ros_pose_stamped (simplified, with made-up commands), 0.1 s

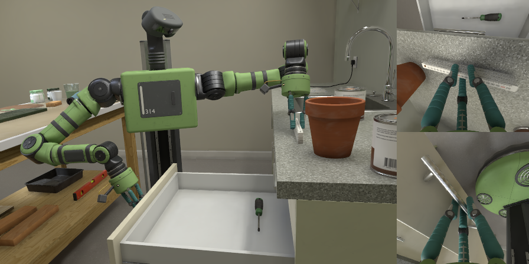R 319 -91 28, 17 44 -88, -31 -83 -47, 18. L 427 395 302, 31 -12 -94, -94 -18 -28, 22. Camera 1290 -9 515, -96 12 -23, 14 99 -6
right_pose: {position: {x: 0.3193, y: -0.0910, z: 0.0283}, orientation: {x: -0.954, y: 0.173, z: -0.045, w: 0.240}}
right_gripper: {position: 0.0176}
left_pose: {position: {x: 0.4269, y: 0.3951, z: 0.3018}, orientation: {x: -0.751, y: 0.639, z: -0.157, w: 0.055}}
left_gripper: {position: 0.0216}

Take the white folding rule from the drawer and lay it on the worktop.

right_pose: {position: {x: 0.3187, y: -0.0918, z: 0.0283}, orientation: {x: -0.954, y: 0.173, z: -0.045, w: 0.240}}
right_gripper: {position: 0.0000}
left_pose: {position: {x: 0.4257, y: 0.3935, z: 0.3028}, orientation: {x: -0.751, y: 0.639, z: -0.156, w: 0.055}}
left_gripper: {position: 0.0000}
